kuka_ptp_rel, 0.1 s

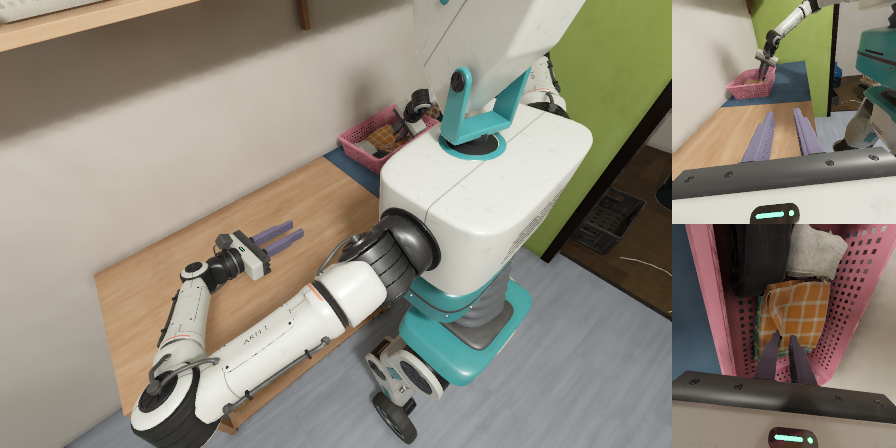R joints 99 64 -123 97 -127 50 -30, 576 -443 62, 52 -23 -83, 84 -5 54, 18. L joints 39 82 -63 104 163 -60 -107, 377 208 178, 7 -97 -24, -100 -7 0, 33. Torso joints 368. Base. Camera -118 419 773, 54 -38 -75, -66 -75 -9

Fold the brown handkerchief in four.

R: PTP_REL {A1 0.10, A2 0.14, A3 0.04, A4 0.36, A5 -0.11, A6 0.23, A7 0.13}
